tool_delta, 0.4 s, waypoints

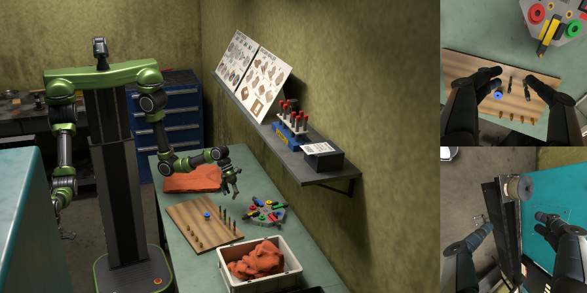R -635 1135 1208, 17 74 -65, 20 -67 -71, 70, tips 0 -44 146, 12 43 147, -12 43 147. L 34 1233 1851, 3 100 6, 61 3 -79, 39, tips 0 28 145, 12 -27 147, -12 -28 147. Base. Camera 1386, -1 46 89, 100 1 0

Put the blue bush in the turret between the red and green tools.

R500500500500500500501t500499500i500501500m500501500 L392462529496494520501t500500500i500500500m500500500
